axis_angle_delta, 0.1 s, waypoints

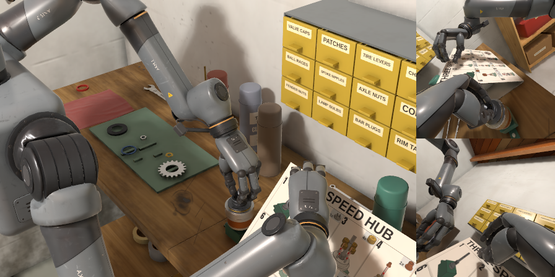R 471 -358 1131, 62 55 -56, 40 39 83, 12, tips 17 32 124, 25 61 124, 6 61 124, -14 61 121. L 445 -196 1031, 1 -1 -100, -2 100 -1, 16, tips 18 -32 123, 25 -63 124, 6 -67 125, -13 -42 57. Base. Camera -139 -918 1780, 49 68 -54, 80 -60 -5

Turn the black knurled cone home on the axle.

right position: 0.1 0.0 0.0; thumb: 0.0 0.0 0.0; index: 0.0 0.0 0.0; middle: 0.0 -0.1 0.0; ring: 0.0 0.0 0.0
left position: 0.4 -0.1 0.1; rotation: 0.01 0.00 -1.00 35.2; gripper: 0.1; thumb: 0.0 -0.8 -0.3; index: 0.0 0.2 -0.1; middle: 0.0 0.6 -0.2; ring: 0.0 -0.1 0.0
base: 0.0 0.0 0.0
